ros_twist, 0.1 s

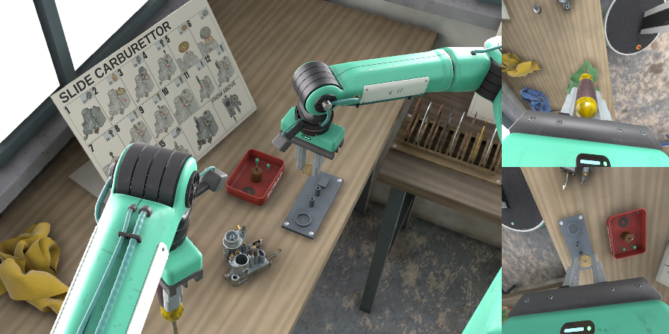R 547 -271 111, 1 0 -100, 99 11 1, 23. L 480 184 335, 2 10 -100, -97 24 1, 31. Base. Camera 139 433 1053, 40 -51 -76, -79 -61 -1

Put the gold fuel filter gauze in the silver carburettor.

right_twist: {linear: {x: 0.033, y: 0.223, z: 0.001}, angular: {x: -0.03, y: 0.00, z: -0.35}}
right_gripper: {position: 0.021}
left_twist: {linear: {x: 0.000, y: 0.000, z: 0.000}, angular: {x: 0.00, y: 0.00, z: 0.00}}
left_gripper: {position: 0.000}
cmd_vel: {linear: {x: 0.000, y: 0.000}, angular: {z: 0.00}}
